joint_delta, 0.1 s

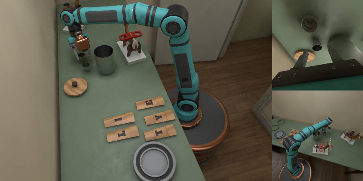R joints 31 13 88 17 95 -132, 668 -284 94, -7 39 -92, -98 -18 0, 65. Camera 628 664 894, -18 -60 -78, -96 29 0

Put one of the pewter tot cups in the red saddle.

R489500503498500497500
